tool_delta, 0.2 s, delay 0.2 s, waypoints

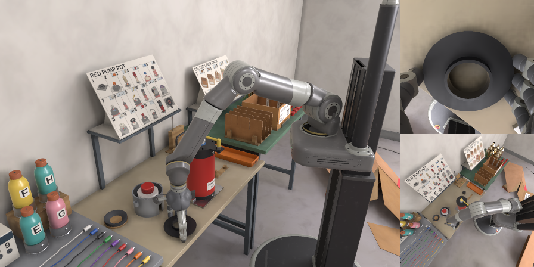R -91 907 1067, 0 100 1, -21 -1 98, 130, tips 0 -76 176, 30 72 179, 0 78 178, -30 72 179. Base. Camera 930, 0 42 91, 100 1 0

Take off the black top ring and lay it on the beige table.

R500500499500500499510t500494500i500506500m500506500r500506500 B500500500
